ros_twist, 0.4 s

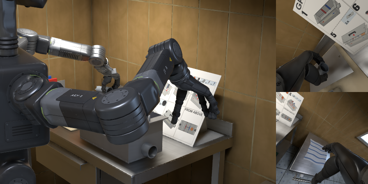R 428 -333 274, 0 0 -100, 100 0 0, 96, tips 15 -12 123, 21 106 124, 4 106 125, -13 107 122, -28 104 102. L 560 489 114, -9 33 -94, -97 -26 0, 33, tips 15 -23 124, 23 -71 125, 6 -72 125, -10 -43 56, -22 -42 51. Base. Camera -317 -1337 723, 47 83 -29, 87 -49 1

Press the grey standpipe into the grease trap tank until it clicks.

right_twist: {linear: {x: 0.001, y: -0.001, z: -0.001}, angular: {x: 0.00, y: 0.00, z: 0.00}}
right_gripper: {position: 0.096}
right_thumb: {thumb_x: 0.000, thumb_y: 0.000, thumb_z: 0.000}
right_index: {index_x: 0.000, index_y: 0.000, index_z: 0.000}
right_middle: {middle_x: 0.000, middle_y: 0.000, middle_z: 0.000}
right_ring: {ring_x: 0.000, ring_y: 0.000, ring_z: 0.000}
right_little: {little_x: 0.000, little_y: 0.000, little_z: 0.000}
left_twist: {linear: {x: 0.036, y: -0.050, z: -0.063}, angular: {x: 0.00, y: 0.00, z: 0.18}}
left_gripper: {position: 0.018}
left_thumb: {thumb_x: 0.000, thumb_y: 0.000, thumb_z: 0.000}
left_index: {index_x: 0.000, index_y: 0.000, index_z: 0.000}
left_middle: {middle_x: 0.000, middle_y: 0.000, middle_z: 0.000}
left_ring: {ring_x: 0.000, ring_y: 0.000, ring_z: 0.000}
left_little: {little_x: 0.000, little_y: 0.000, little_z: 0.000}
cmd_vel: {linear: {x: 0.000, y: 0.000}, angular: {z: 0.000}}
